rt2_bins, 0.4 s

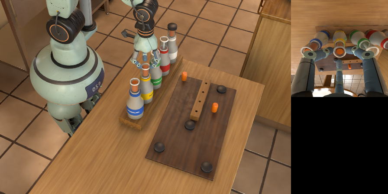R 321 46 257, 0 0 -100, 50 86 0, 38, tips 0 -27 147, 23 14 147, -24 13 147. Base. Camera 725 -801 1145, -28 59 -76, 90 44 1

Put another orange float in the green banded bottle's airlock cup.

0 131 129 132 128 128 128 186 128 128 128 128 128 128 128 128 128 128 128 128
